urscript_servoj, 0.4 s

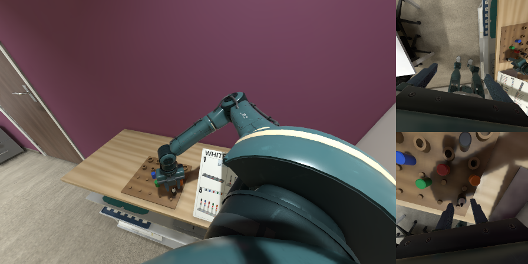R joints 84 56 -119 109 74 -59 95, 386 -270 65, 0 0 -100, -60 -80 0, 39. L joints 125 38 -97 105 -60 97 -113, 393 140 443, 0 0 -100, 0 -100 0, 110. Torso joints 485. Base. Head -52 36. Camera 83 -69 629, 50 -64 -59, -79 -62 0
servoj([1.4619, 0.9788, -2.0749, 1.9008, 1.2901, -1.0384, 1.6613]) # right
rq_move(164) # right
servoj([2.1825, 0.6702, -1.7007, 1.8379, -1.0445, 1.6902, -1.9716]) # left
rq_move(0) # left
set_torso([0.485])
set_base([0.000, 0.000, 0.0000])
set_head([-0.9073, 0.6289])

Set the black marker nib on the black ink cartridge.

servoj([1.3809, 0.9357, -2.0812, 1.8276, 1.2450, -0.9728, 1.6704]) # right
set_base([0.000, 0.000, 0.0001])
